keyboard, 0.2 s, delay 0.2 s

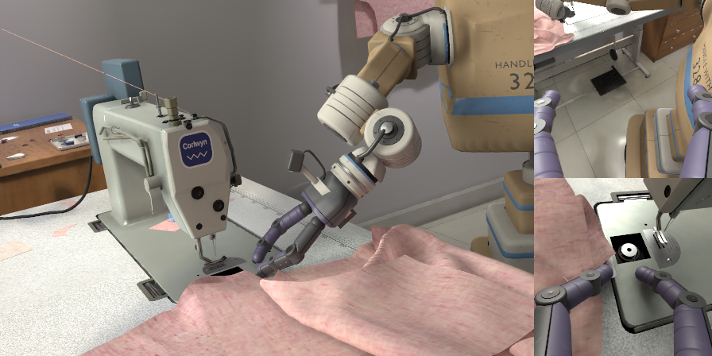R -53 329 808, -81 57 -9, -17 -7 98, 22, tips 0 -18 145, 0 20 147. L 578 97 1023, -86 50 11, 10 -4 99, 126, tips 0 75 146, 0 -74 147. Camera 344, -4 26 97, 99 15 0

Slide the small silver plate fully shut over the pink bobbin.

R> a7 w14 z3
